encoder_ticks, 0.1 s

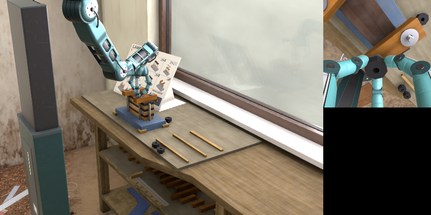R joints -27 28 77 40 -98 104, 459 268 199, 0 0 -100, 36 -93 0, 30, tips 0 -24 152, 19 11 152, -20 12 152. Torso joints 828. Base. Camera -486 -1534 926, 48 80 -37, 86 -51 0
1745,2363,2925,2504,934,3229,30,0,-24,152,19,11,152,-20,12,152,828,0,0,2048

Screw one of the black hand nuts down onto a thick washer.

1726,2299,3035,2410,1091,3516,15,0,-13,148,4,3,144,-4,2,143,828,0,0,2048
